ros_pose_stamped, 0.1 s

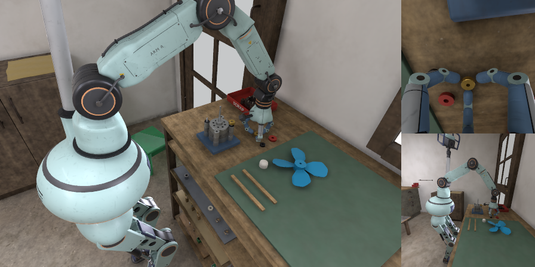R 530 -90 2, 0 0 -100, 60 80 0, 34, tips 0 -25 132, 22 12 132, -21 12 133. Base. Camera -101 -642 666, 42 65 -63, 85 -53 1
pose: {position: {x: 0.5304, y: -0.0905, z: 0.0016}, orientation: {x: -0.315, y: -0.949, z: 0.002, w: 0.000}}
gripper: {position: 0.0335}
thumb: {thumb_x: 0.0000, thumb_y: -0.0248, thumb_z: 0.1324}
index: {index_x: 0.0218, index_y: 0.0120, index_z: 0.1322}
middle: {middle_x: -0.0213, middle_y: 0.0122, middle_z: 0.1327}
base: {forward: 0.0000, left: 0.0000, turn_left: 0.000}

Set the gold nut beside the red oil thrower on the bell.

pose: {position: {x: 0.5302, y: -0.0903, z: 0.0018}, orientation: {x: -0.315, y: -0.949, z: 0.002, w: 0.000}}
gripper: {position: 0.0289}
thumb: {thumb_x: 0.0000, thumb_y: -0.0187, thumb_z: 0.1324}
index: {index_x: 0.0169, index_y: 0.0096, index_z: 0.1321}
middle: {middle_x: -0.0164, middle_y: 0.0092, middle_z: 0.1327}
